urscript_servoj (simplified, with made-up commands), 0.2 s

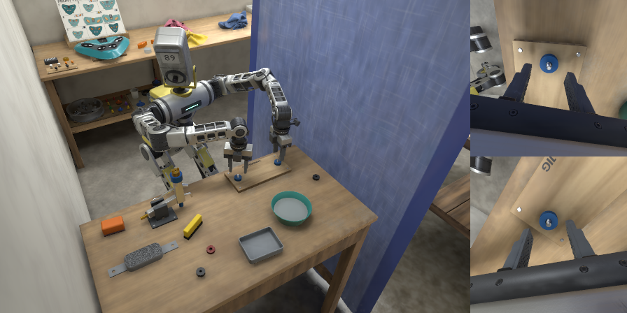R joints 107 19 -94 74 -75 96 -74, 507 -79 890, 0 0 -100, 78 62 0, 50. L joints 116 14 -117 58 -58 88 -76, 557 118 891, 0 0 -100, 92 -39 0, 50. Torso joints 227. Base. Camera 1224 -797 1801, -55 54 -64, 70 72 1
right: servoj([1.8697, 0.3337, -1.6483, 1.2848, -1.3063, 1.6694, -1.2880])
right: rq_move(139)
left: servoj([2.0254, 0.2470, -2.0466, 1.0153, -1.0166, 1.5296, -1.3205])
left: rq_move(139)
set_torso([0.227])
set_base([0.000, 0.000, 0.0000])

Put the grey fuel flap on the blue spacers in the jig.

right: servoj([1.8705, 0.3352, -1.6594, 1.2902, -1.3026, 1.6585, -1.2867])
left: servoj([2.0269, 0.2464, -2.0632, 1.0234, -1.0070, 1.5146, -1.3206])
set_torso([0.241])
